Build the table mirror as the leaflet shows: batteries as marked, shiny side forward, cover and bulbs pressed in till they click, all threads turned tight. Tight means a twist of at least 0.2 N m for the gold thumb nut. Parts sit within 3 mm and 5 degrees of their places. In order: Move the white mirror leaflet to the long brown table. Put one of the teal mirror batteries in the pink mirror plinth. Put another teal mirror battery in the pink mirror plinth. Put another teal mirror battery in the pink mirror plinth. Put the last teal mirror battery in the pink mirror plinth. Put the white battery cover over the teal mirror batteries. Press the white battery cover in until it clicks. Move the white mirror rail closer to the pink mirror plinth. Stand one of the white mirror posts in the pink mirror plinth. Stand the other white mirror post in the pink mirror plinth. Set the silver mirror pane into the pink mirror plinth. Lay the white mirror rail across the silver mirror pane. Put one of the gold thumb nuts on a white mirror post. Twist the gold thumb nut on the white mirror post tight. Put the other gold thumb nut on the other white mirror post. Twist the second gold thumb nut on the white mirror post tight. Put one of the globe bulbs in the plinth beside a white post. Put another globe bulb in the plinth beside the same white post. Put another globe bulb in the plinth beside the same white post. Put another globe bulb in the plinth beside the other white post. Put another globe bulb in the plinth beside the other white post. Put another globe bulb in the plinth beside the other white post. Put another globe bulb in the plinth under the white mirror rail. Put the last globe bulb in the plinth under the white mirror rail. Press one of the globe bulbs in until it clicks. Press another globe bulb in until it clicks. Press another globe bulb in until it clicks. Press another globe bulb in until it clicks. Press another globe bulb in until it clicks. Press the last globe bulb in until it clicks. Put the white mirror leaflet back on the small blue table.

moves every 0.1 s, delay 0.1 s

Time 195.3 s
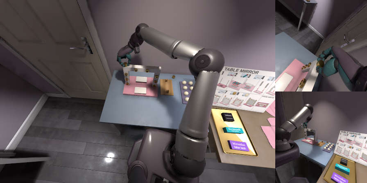C558 R479622382501600499402502520018t515528624i524559626m506564624r490541563l479540556e558555310

R502498500501569500500t501509498i498490497m500498500l500500498
R503498499501565500500t502510498r500500497l500500498
R503498499502561500500t503512497m500496499l500501498
R503498499502559500500t503514496i497489496m500495498r500501497l500501498
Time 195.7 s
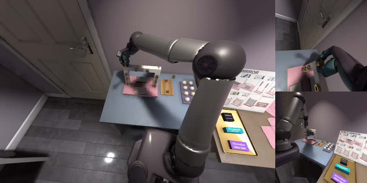C558 R479622383501600498443502582018t514529624i525559626m506565624r490540559l479540554e543540293

R503498498502558500500t503513497l500501498
R503498498501560500500m500494498r500501498l500501498
R503498498501564499500r500501498
R503498498501569498500
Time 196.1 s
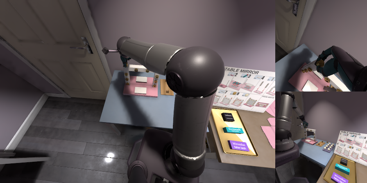C558 R479622383498600499507501600018t515530624i525560626m506566624r490542557l478541551e524539283

R503498498500571498500t502511497i497488496
R502498497501544498500t501505498i499494498m500497499
R502498496500500498500t499500500i500501500m500501500r500500501
R502498496500460499500t499498500i500503500m500503500
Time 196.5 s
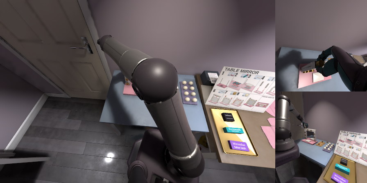C558 R480622383499600500557500582019t516528624i526560626m506565625r490542556l478541551e512545284

R502499496499439499500t499496500i500504500m500505500
R501500497500434500500t499494500i499512499m500508500r500499502l500499502
R500500498500436500500t500496500i499511498m500503500r500500504l500499503
R500499498501439500500i498508498r500499503l501497504
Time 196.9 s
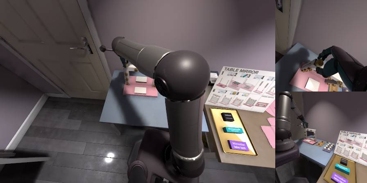C558 R480622383500600498492502600034t515523624i525572626m506572625r490541559l478541553e527538284

R500499499501441500500i499500499m500498500l501499505e564506531
R500498499501441501500i499497500m500499501r500498504
R500498499500438502500m500500501
R501496500500433502500l500500502
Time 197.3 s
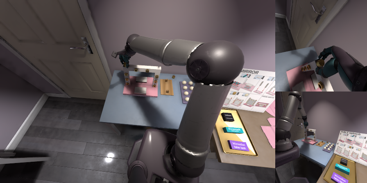C558 R480623382502600499432503573033t515523624i524571625m506571625r490540563l479539558e547542295

R501495500500429503500t500504500i500496500m500495500r500501503l500500502
R501495500500427503500m500499499
R502496499500447503500t500504500i500496500m500500499
R502498499500491502500t500504500i500496500m500502500
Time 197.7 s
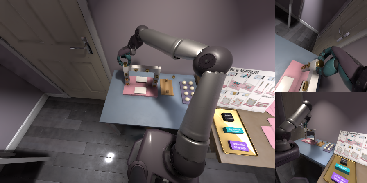C558 R479622383501600500400501505027t515526624i524568625m506569625r490540566l479539559e558559313

R501499498500533501500t500499500i500496500
R501499497500560500500i500496500m500501500
R501500497500568500500i500496500
R501500498501567501500t500499500i500496500
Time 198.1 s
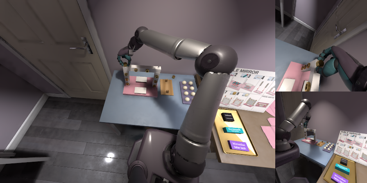C558 R479622382502600499414502550027t515525624i524563625m506571625r490540566l479539560e554547303

R502499499502563501500t500505500i499499500m500498500
R502497500502560501500t501511498i499497499m500495499r500500497l500500498
R503497500501558500500t501516496i499494498m500493499l501500497
R503496500501559500500m500494498
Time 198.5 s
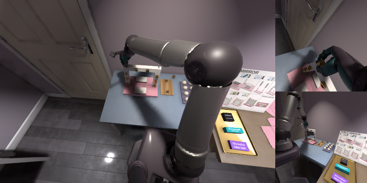C558 R479623382500600498466502594020t515531623i525564626m506569625r491540564l479540558e535538288

R504496501502563499500t501512496i498491497m500492498r500500497l501501498
R505496501502563498500t502511497m500491497l500500498
R502499498500488500500t501506498i497491497m500488496r499500497l500500498
Rt501504499i497494498m499486496r499500497l500500498
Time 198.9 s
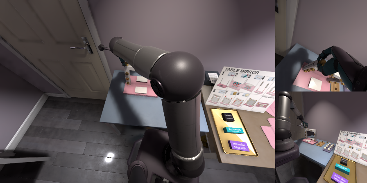C558 R479622383499600498523502597011t516538622i525559624m507571625r490540561l479540555e520540283

Rm499486496l500501498
Rt498504499m499488496r500501497l500501498
Rt496505498i498494498m500489496l500501498
Rt497503499i499496499m500493498r500500499l500500499
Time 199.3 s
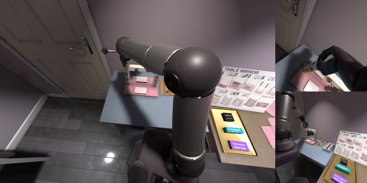C558 R478622382499600498489502599011t520537622i524560625m506568625r490541558l478541553e528538284

Rt499501500i500499500m500498500r500499501l500500501
Rt500498500i500502500m500501500
Rt499496500i501505500m500503499
R503499498t498492500i501510500m500505499r500500501
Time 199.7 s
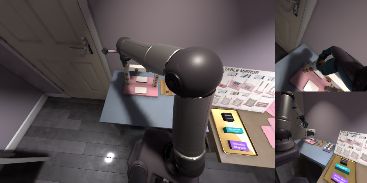C558 R479622382499600498489502599016t521535622i524561625m506571626r490540559l478541553e528538284

R505498499501499499500t496489501i500511500m500505499r500500502l501498503
R505497499502499498500t496490502i499510501m500503500l501499504
Ri499504501m500498501r500501504l500500503
R502498499i499500500m500496500r500500504l500500503
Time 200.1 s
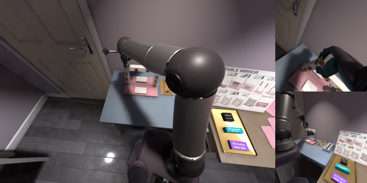C558 R480622382500600499488501599035t516524624i524573625m506575625r490540561l479540557e528538284

Rt499498500r500500504
Rt499499500i500499500m500498500
Rr500500502
Rl500500501
hold
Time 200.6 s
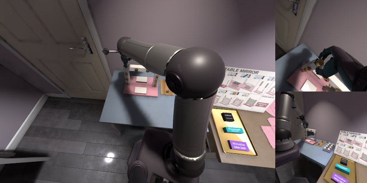C558 R480622382501600500488500599034t515522624i524572625m506571625r490540566l478540560e528538284

hold
R499500498
hold
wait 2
R501498501t500501500i500497500m500497500
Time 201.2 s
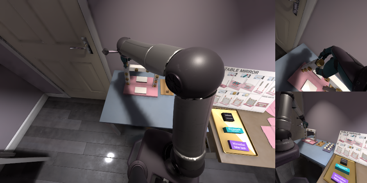C558 R480622382501600500488501599034t515522624i524572625m506571625r490540566l478540560e528538284

R502498503t500504500i500495500m500495500
Ri500495500m500495500
Rt500504500i500495500m500495500
Rt500503500i500495500m500495500
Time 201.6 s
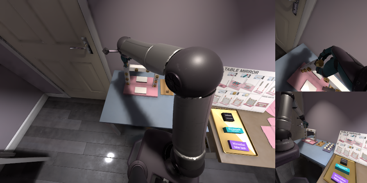C558 R480622383501600500488501599024t515526624i524566625m506566625r490540566l478540560e528538284

R500498499501501500500t500503500i500495500m500495500
R500499499501504500500t500504501i500494500m500499500
R500499499500508500500t500506499i499497499m500497498
R500499498500514500500t501518495i498492497m500491496r500500497l501500498
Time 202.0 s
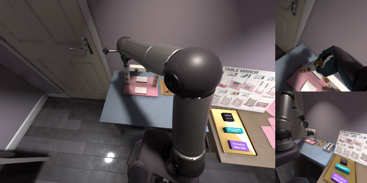C558 R480622383501600500492500600021t515527625i524563626m506564626r490540566l478540560e527538284

R501499499500518500500t503528489i497487495m499486493
R501499499501521500500t504529488i498486494m499485493r500500497l501500497
R501498499501523500500t505530488i498484494m499483493r500500497
R501498499500524500500r500500497l500500498
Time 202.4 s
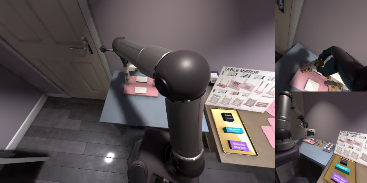C558 R480622383501600500514500599017t515530624i524562625m505562625r490540563l479540557e521540283

R501498499500524500500t504530488r500500497l500500498
R500498499500523500500r500500497l500500498
R500498498500522500500
R500499498500521500500m500485493r500501497l500501498
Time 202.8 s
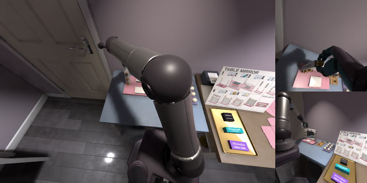C558 R480622383500600500540500592017t515529624i525561625m505562625r490540559l479540554e515542284

R500499498500519500500
R500499499500518499500
R500498499500516499500r499501499l500501498
R501499499500515500500
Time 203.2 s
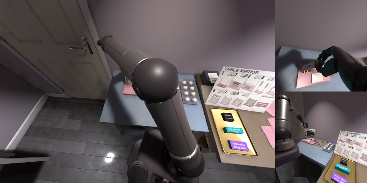C558 R480622383501600499558500581017t515529624i525561625m505562625r490541557l478541552e510546285

R501498498500513500500
Rr500502499
R500498498500504500500
hold
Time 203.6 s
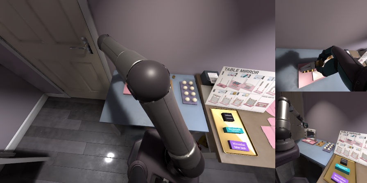C558 R480622383501600499567500574017t515529624i525562625m505562625r490543556l478542551e508548286

hold
hold
R500499499501518500500t503526490i497487495m500487494
R500499499501535500500t503523492i497488496m501488495
R500499499501549500500t502521493i497489497m501489496
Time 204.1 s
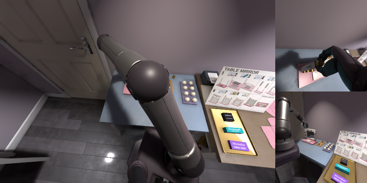C558 R480622383500600500574500568017t515529624i524562625m505562625r490543556l478541551e504551289

R500499499501546500500t502516495i498492498m500492497
R500499499500514500500t501505499i500497499m499496499
R500499499500475500500t501499500i501501499m499500499
R501499498500445500500t501497500i501503499m499502499
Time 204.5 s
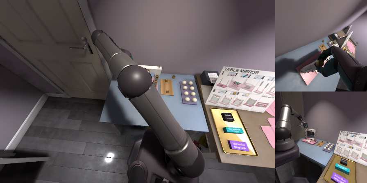C558 R480622383501600500593499536019t514528624i524562625m505563626r490543556l478541551e501557293

R501499498500431501500t501496500i500505500m500504500
R501499497500427500500t500494500i499508501m500508500r500498503l500500503
R501499497500427500500m501506500r500498506l500499503
R500499497501431500500t500498500i499503500r500499504l501498506
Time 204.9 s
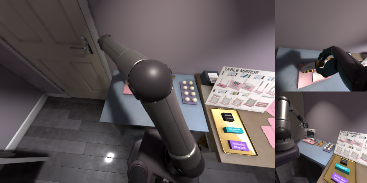C558 R480622384500600499544501590031t515523624i524569625m505569626r490542558l478541552e516542284

R501499498501435501500r500500502
R501498498501439501500t500501500r500500502l500500503
R502497499501442501500l500500502e566501527
R502497499501443502500t500505500i500496500m500495500r500499505l500499502
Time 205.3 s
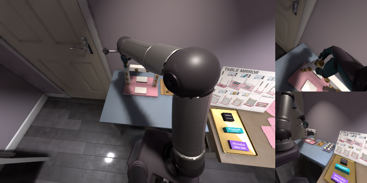C558 R480622383501600498472502596033t515522624i523570625m506571626r490541562l478540557e534538288

R502497500501440502500t500505500l501499502
R502496500501437502500t500505500i500495500m500495500
R502495501501449503500t500501500i500495500m500494500
R503495501501469503500t496500499i500495500m501499499
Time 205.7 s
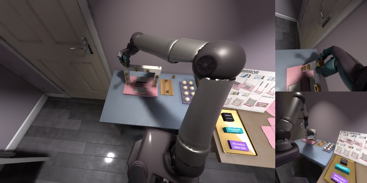C558 R480623383502600499423502564027t519525625i523566625m506568626r490540566l479539559e550544298

R502496500i500495500
Rt489503499i500499499m501496498
Rt497509498i499497498m500493498r500500498l500500499
Rt500514497i499494498m500491498r500500497l500500497
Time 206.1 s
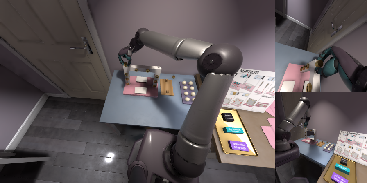C558 R480622383500600501409500542023t515526624i524563625m506565625r490540566l479539560e557549305

Rm500494498l501500497
Rt500509498i499494499m500496499r500500497
R501500498500508500500r500500497l501501497
R501500498500519500500
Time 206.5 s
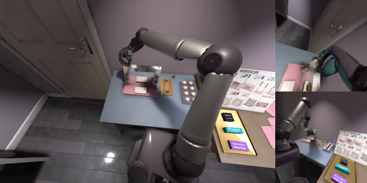C558 R480622383499600500409499542020t516528624i524563625m506563625r490540563l479539557e557549304

R500500498500529500500r500500497
R500500498500535500500r500500497l500500498
R501500499500536500500t502509498l500500498
R501500499500537500500t502511497i499494498m500495498r500501497l500500498
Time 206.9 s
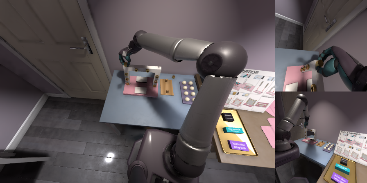C558 R480622383500600500427500568019t514528624i524563625m506563625r490540559l479540553e548542296

R501500499500536500500t503513497m500494498l500501498
R501500498500536500500t503514497i499493498
R501499498501531500500r499501499
R500499498501524499500l500501499
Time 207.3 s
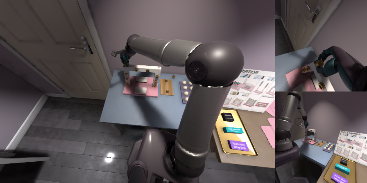C558 R480622384499600500456500590019t514528624i524562625m506563625r490541557l479541551e539539289

R500500498501517499500m499494497r499502499
R500500499500514499500
R500500499500512500500
R501500499500512500500
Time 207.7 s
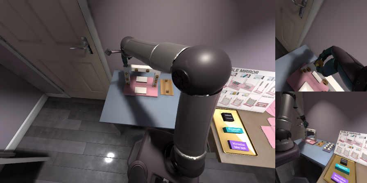C558 R480622383500600500480500598019t515529624i524563625m506563624r490543556l478542550e530538285

R501500499500518500500
R500499499500525499500
R500499499500527499500
R500499499501522500500
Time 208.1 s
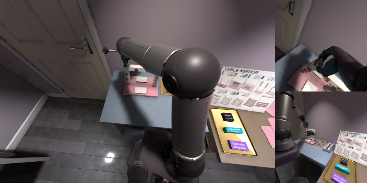C558 R480622383500600500502500600019t515529624i524563625m506563624r490543556l478542550e523539283

R500499498501517500500
R500499498501513500500
R500499499500512500500
R500499499500512500500
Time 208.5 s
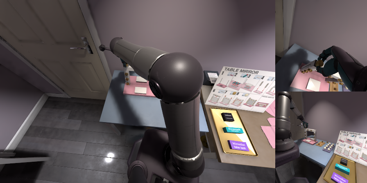C558 R480622383500600501522499598019t514529624i524563625m506563624r490543556l478542550e519540282

R500499499500518500500
R500500499500525500500
R500500499500526499500
R500499498500522499500t504514496m500494498
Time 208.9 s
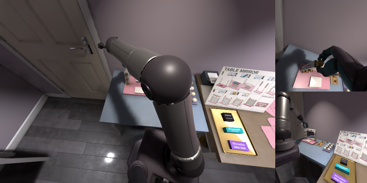C558 R480622383500600500542500591019t514529624i524563625m506563624r490543556l478542550e513543284

R500499498500517500500
R500499499500514500500
R500500499500512500500
R500499499500512500500
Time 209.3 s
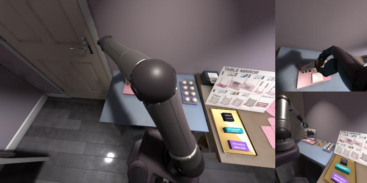C558 R480622383500600500560500580019t515529624i524563625m506563625r490543556l478542550e509546285

R500500499500518500500
R500499499500525500500
R500500499500532500500
R500499499500535500500
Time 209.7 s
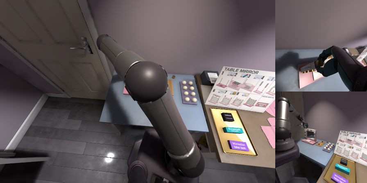C558 R480622383500600500576500565019t515529624i524563625m506563625r490543556l478542550e504551289

R500499499500536500500
R500500499500535500500t504512496m500495498
R500500499500512500500t502505499i499497499m500497499
R501499499500478500500t500499500i500501500m500501500
